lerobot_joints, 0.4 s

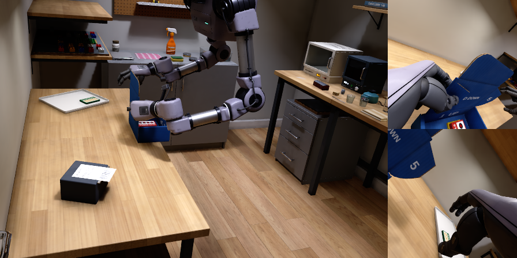R joints -41 12 112 -75 -3 67, 334 -272 946, 56 -18 -81, 82 27 51, 68, tips 15 5 124, 24 88 126, 5 88 125, -11 40 66, -27 37 59. L joints -18 11 96 -94 55 168, 350 77 971, -13 -92 -36, -99 11 7, 2, tips 14 -40 123, 21 -57 125, 5 -57 124, -12 -43 56, -28 -40 50. Torso joints 661. Base. Camera 652 1407 1485, -36 -84 -40, -93 34 11
{"right_j1.pos": -41.3, "right_j2.pos": 11.7, "right_j3.pos": 111.8, "right_j4.pos": -74.7, "right_j5.pos": -3.2, "right_j6.pos": 67.0, "right_grip.pos": 71, "right_thumb_x.pos": 14.9, "right_thumb_y.pos": 5.3, "right_thumb_z.pos": 124.2, "right_index_x.pos": 24.2, "right_index_y.pos": 88.1, "right_index_z.pos": 125.7, "right_middle_x.pos": 5.0, "right_middle_y.pos": 88.1, "right_middle_z.pos": 125.2, "right_ring_x.pos": -11.3, "right_ring_y.pos": 40.2, "right_ring_z.pos": 66.0, "right_little_x.pos": -27.0, "right_little_y.pos": 37.5, "right_little_z.pos": 59.5, "left_j1.pos": -18.1, "left_j2.pos": 11.3, "left_j3.pos": 95.5, "left_j4.pos": -93.9, "left_j5.pos": 55.3, "left_j6.pos": 167.5, "left_grip.pos": 2, "left_thumb_x.pos": 14.4, "left_thumb_y.pos": -40.3, "left_thumb_z.pos": 123.3, "left_index_x.pos": 21.4, "left_index_y.pos": -57.5, "left_index_z.pos": 124.9, "left_middle_x.pos": 5.0, "left_middle_y.pos": -57.3, "left_middle_z.pos": 124.2, "left_ring_x.pos": -11.8, "left_ring_y.pos": -43.2, "left_ring_z.pos": 55.6, "left_little_x.pos": -27.8, "left_little_y.pos": -40.5, "left_little_z.pos": 50.4, "t1.pos": 660.9, "forward.pos": 0.0, "left.pos": 0.0, "turn_left.pos": 0.0}

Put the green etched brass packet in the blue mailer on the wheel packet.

{"right_j1.pos": -27.6, "right_j2.pos": -2.0, "right_j3.pos": 107.5, "right_j4.pos": -62.1, "right_j5.pos": -27.1, "right_j6.pos": 63.9, "right_grip.pos": 70, "right_thumb_x.pos": 14.9, "right_thumb_y.pos": 5.8, "right_thumb_z.pos": 124.2, "right_index_x.pos": 23.9, "right_index_y.pos": 88.0, "right_index_z.pos": 125.7, "right_middle_x.pos": 5.0, "right_middle_y.pos": 87.9, "right_middle_z.pos": 125.2, "right_ring_x.pos": -11.4, "right_ring_y.pos": 40.2, "right_ring_z.pos": 66.1, "right_little_x.pos": -27.0, "right_little_y.pos": 37.5, "right_little_z.pos": 59.6, "left_j1.pos": -18.1, "left_j2.pos": 11.3, "left_j3.pos": 95.5, "left_j4.pos": -94.0, "left_j5.pos": 55.3, "left_j6.pos": 167.7, "left_grip.pos": 0, "left_thumb_x.pos": 17.9, "left_thumb_y.pos": -63.1, "left_thumb_z.pos": 113.3, "left_index_x.pos": 21.3, "left_index_y.pos": -48.1, "left_index_z.pos": 121.5, "left_middle_x.pos": 5.0, "left_middle_y.pos": -43.4, "left_middle_z.pos": 117.1, "left_ring_x.pos": -11.7, "left_ring_y.pos": -43.3, "left_ring_z.pos": 55.5, "left_little_x.pos": -27.8, "left_little_y.pos": -40.5, "left_little_z.pos": 50.3, "t1.pos": 660.6, "forward.pos": 0.0, "left.pos": 0.0, "turn_left.pos": 0.0}
